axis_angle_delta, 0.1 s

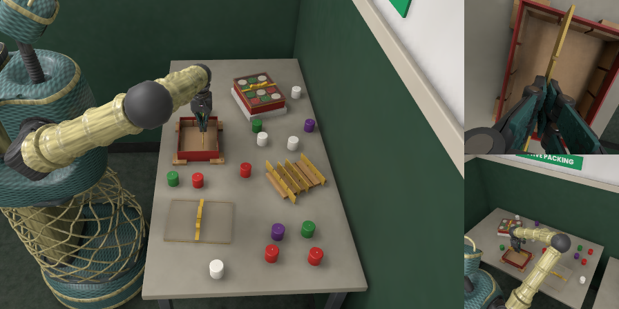R 573 105 95, 1 0 -100, -100 -6 -1, 2. Base. Camera 698 -1057 1098, -1 71 -71, 100 2 1

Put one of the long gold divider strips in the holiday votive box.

position: 0.2 0.0 -0.2; gripper: 0.0
base: 0.0 0.0 0.0
